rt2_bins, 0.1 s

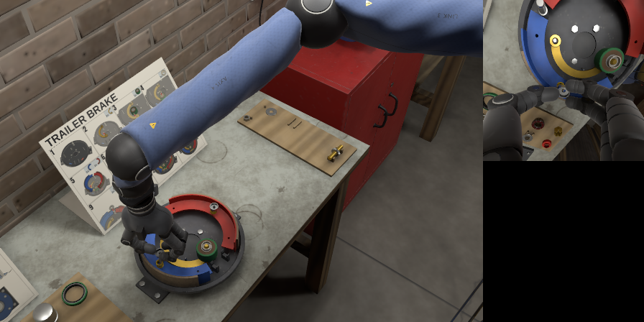R 904 96 108, -8 0 -100, -99 -15 8, 9, tips 0 -18 159, 15 12 161, -15 14 161. Base. Camera 518 645 1140, 21 -63 -74, -95 -30 -1

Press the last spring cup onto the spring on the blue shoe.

0 128 128 127 128 128 128 255 128 128 128 128 128 128 128 128 128 128 128 128
